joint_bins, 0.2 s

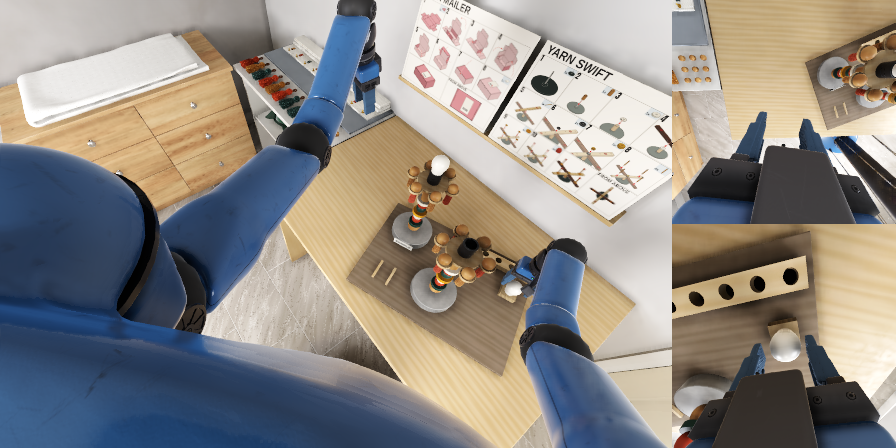R joints 13 35 43 0 -78 -3, 607 -340 72, 0 0 -100, -17 -98 0, 59. L joints 6 64 53 8 -110 -44, 749 253 438, 13 -11 -98, -66 -75 0, 48. Torso joints 789. Base. Camera 93 29 920, 48 23 -85, 43 -90 0

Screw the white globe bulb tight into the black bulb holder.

128 133 112 128 140 128 159 128 128 129 128 128 128 130 128 128 128 128
